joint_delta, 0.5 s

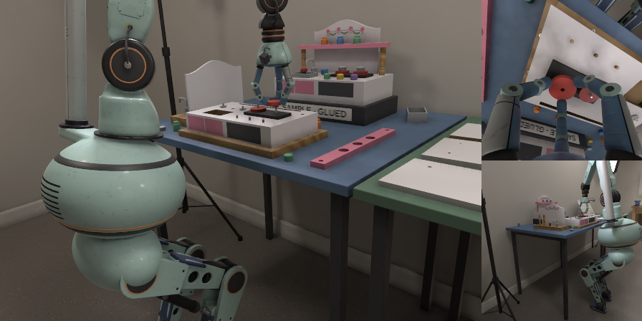R joints 33 0 127 9 43 -126, 277 -184 884, 0 0 -100, 6 100 0, 40, tips 0 -27 146, 25 15 146, -25 14 146. Torso joints 156. Base. Camera -485 -850 1060, 64 69 -32, 72 -70 -7

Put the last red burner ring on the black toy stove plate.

R501505501502495497485t500507498i491494497m511494496
